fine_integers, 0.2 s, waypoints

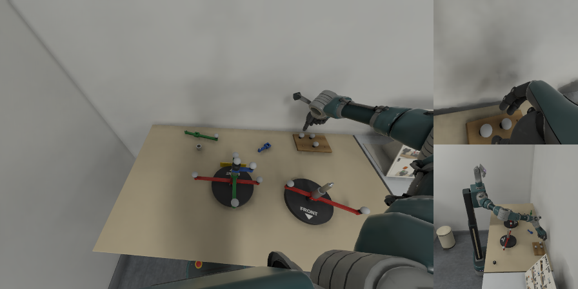R 588 -535 103, 0 -1 -100, 59 -81 1, 40, tips 15 19 124, 24 74 126, 6 74 125, -10 41 66, -22 40 59. Base. Head -8 52. Camera 128 -17 629, 61 -8 -79, -14 -99 0
58774,-53455,10269,29743,9757,-32,4037,1458,1873,12393,2414,7375,12552,623,7445,12495,-971,4072,6624,-2157,3958,5906,0,0,0,-1394,9073

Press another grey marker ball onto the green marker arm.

58649,-53434,8173,29745,9755,-36,4048,1463,1881,12394,2412,7380,12550,620,7450,12491,-972,4074,6638,-2142,3958,5908,-8,-16,1,-1383,9071
